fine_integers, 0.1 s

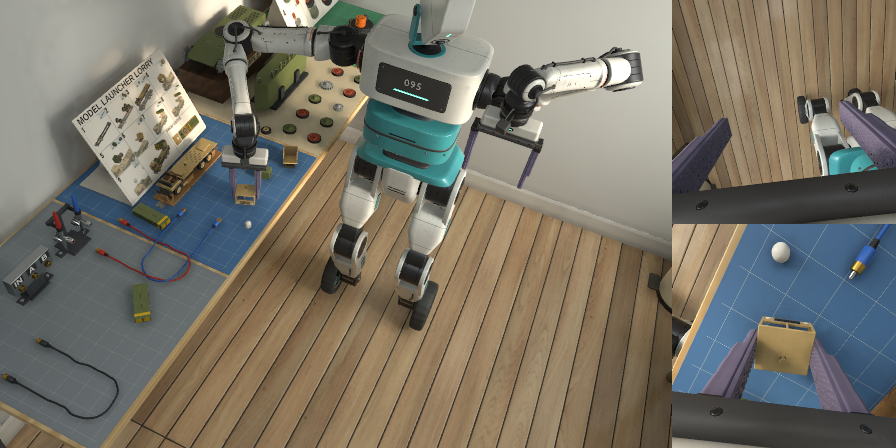R 377 -385 822, 0 0 -100, 38 -93 0, 57. L 339 281 1184, 0 0 -100, 0 -100 0, 128. Base. Camera 1553 310 2191, -64 -22 -74, -41 91 9
37691,-38529,82218,-30809,-6031,-11,5740,33938,28112,118365,-31414,-13,-2,12800,0,0,0

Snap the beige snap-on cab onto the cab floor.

38075,-39701,85611,-30865,-5757,-10,4768,33909,28131,118368,-31417,-12,-8,12800,17,2,0
